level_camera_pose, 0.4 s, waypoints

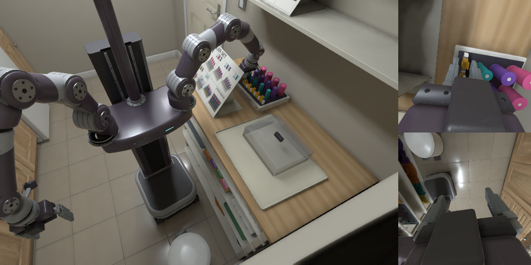R -481 697 160, 0 100 0, -86 0 -51, 94. L 269 754 1026, -12 96 27, 91 0 42, 28. Base. Camera 840, 0 79 62, 100 0 0
R380674290500600500414500449094 L567688507488596527591500542028 B500500500

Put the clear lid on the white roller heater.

L567677505488596527592500540028
